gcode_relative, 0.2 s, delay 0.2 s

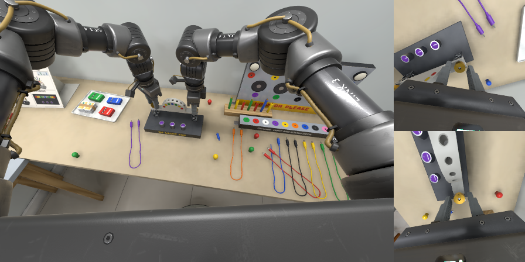R 576 -14 112, 0 0 -100, 99 -13 0, 37. L 612 172 111, 0 0 -100, 72 69 0, 37. Base. Camera 120 -3 642, 54 -2 -84, -4 -100 0

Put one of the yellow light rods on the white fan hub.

T1 G91 G1 X9.4 Y-5.5 Z24.0 A1.0 B-1.1 C-3.9 S20.3
T2 G91 G1 X1.2 Y-1.2 Z41.1 A-1.1 B0.1 C10.9 S20.4
